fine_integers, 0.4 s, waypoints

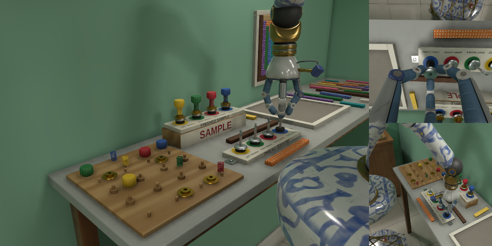R 455 -181 70, -1 -1 -100, 32 95 -1, 26, tips 0 -20 147, 19 10 146, -18 10 146. Base. Camera -80 468 314, 80 -51 -32, -54 -84 -4
45488,-18055,6953,-5115,-30890,109,2558,0,-2015,14662,1868,1048,14588,-1804,1035,14587,0,0,0

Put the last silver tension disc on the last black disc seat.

45460,-18050,3765,-5113,-30884,107,1064,0,-1077,14224,956,315,14109,-837,365,14108,-4,-6,-1
